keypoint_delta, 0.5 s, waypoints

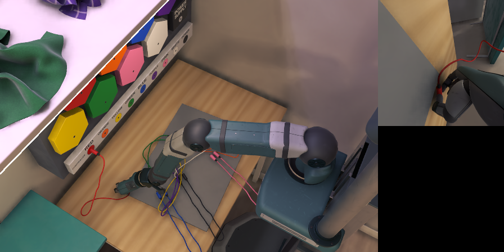R -250 1489 705, -32 74 59, -84 6 -54, 1, tips 18 34 106, 18 57 108, 6 43 65. Base. Camera 1493, 1 83 55, 100 -1 0

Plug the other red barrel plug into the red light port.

R502480475498507489506506493t500502499i500497498m500501499 B500500500
